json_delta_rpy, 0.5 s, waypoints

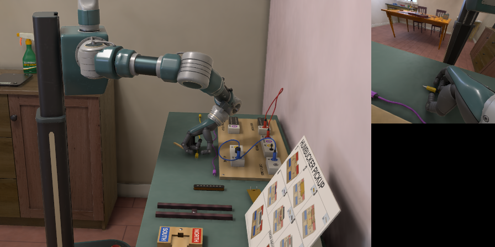R 397 -219 4, -13 -45 -88, -97 26 1, 13, tips 17 27 107, 17 67 108, 7 43 74, -10 40 66, -21 39 60. Base. Camera 1 -1805 713, 20 92 -34, 98 -21 2

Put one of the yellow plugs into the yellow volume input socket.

{"arm": {"position": {"x": -0.1, "y": 0.5, "z": -9.1}, "rotation": {"roll": 0.1, "pitch": -0.1, "yaw": 0.0}, "thumb": {"thumb_x": -0.1, "thumb_y": -0.6, "thumb_z": 0.1}, "index": {"index_x": -0.1, "index_y": 0.5, "index_z": 0.5}, "middle": {"middle_x": 0.0, "middle_y": 0.3, "middle_z": -0.4}, "ring": {"ring_x": -0.1, "ring_y": -0.1, "ring_z": 0.0}, "little": {"little_x": 0.2, "little_y": 0.0, "little_z": 0.1}}, "base": {"forward": 0.0, "left": 0.1, "turn_left": 0.0}}
